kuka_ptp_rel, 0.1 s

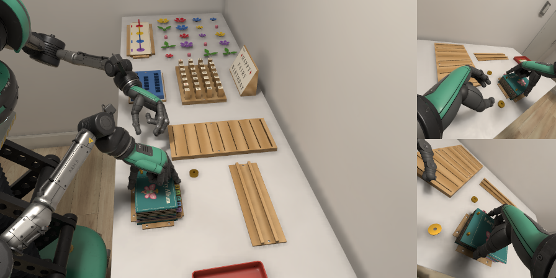R joints 45 49 -54 129 26 -84 60, 456 -124 48, 3 -1 -100, 100 6 3, 70, tips 15 -12 123, 15 104 124, 6 43 73, -10 41 63, -21 39 57. L joints 16 50 -27 124 66 -39 48, 438 48 81, -12 -81 -57, -99 14 1, 33, tips 15 -23 124, 24 -71 126, 7 -71 125, -10 -40 66, -22 -39 60. Torso joints 222. Base. Camera 502 -804 719, 10 78 -62, 99 -11 2

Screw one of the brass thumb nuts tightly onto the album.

R: GRIP(70.5)
R: SET_ring({ring_x 0.0, ring_y -0.1, ring_z 1.1})
L: GRIP(33.6)
